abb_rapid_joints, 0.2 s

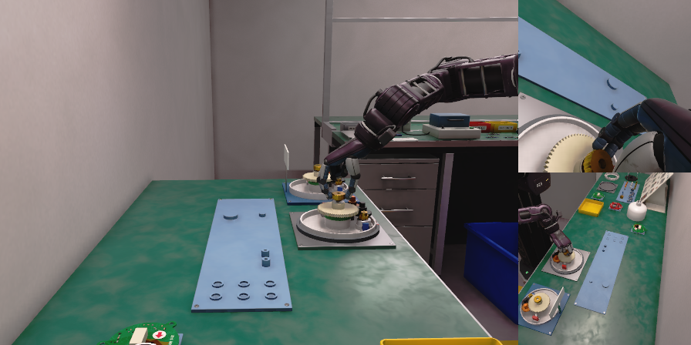R joints 75 75 -90 135 41 -73 80, 424 -246 80, 0 0 -100, 98 -19 0, 23, tips 10 22 104, 20 57 105, 6 58 105, -8 34 49, -18 33 44. Torso joints 595. Base. Camera 445 591 332, 16 -96 -24, -99 -16 -1
MoveAbsJ [75.2,74.5,-89.8,134.8,40.6,-73.2,79.7], vmax, fine, tool0;
g_MoveTo 23.1;
Set_thumb [10.3,21.6,104.4];
Set_index [20.0,56.6,105.1];
Set_middle [5.5,58.1,105.2];
Set_ring [-7.9,34.0,48.9];
Set_little [-17.9,33.2,44.4];
Set_torso [594.6];
Set_base [0.0,0.0,0.0];

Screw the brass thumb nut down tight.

MoveAbsJ [75.7,79.1,-90.0,131.4,48.5,-57.9,56.6], vmax, fine, tool0;
g_MoveTo 30.1;
Set_thumb [10.7,18.1,104.3];
Set_index [20.0,60.6,104.9];
Set_middle [5.5,61.9,105.1];
Set_ring [-8.0,33.5,49.5];
Set_little [-17.4,33.3,44.4];
Set_base [0.0,0.1,0.0];
